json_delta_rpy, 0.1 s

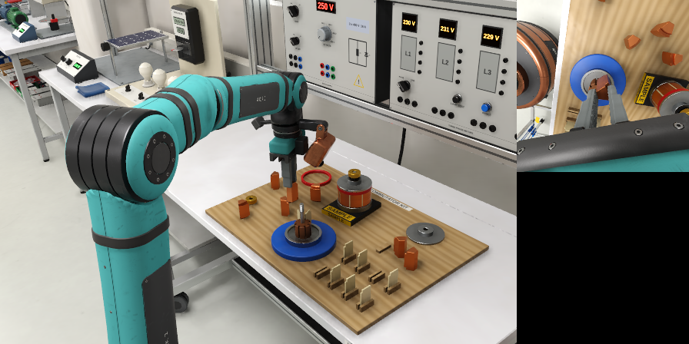R 538 387 167, -2 -1 -100, 78 63 -2, 17. Camera 30 -612 796, 35 81 -47, 90 -44 -9

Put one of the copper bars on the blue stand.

{"arm": {"position": {"x": 4.0, "y": -2.1, "z": -0.9}, "rotation": {"roll": 0.1, "pitch": 0.1, "yaw": 2.1}, "grip": 0.00}}
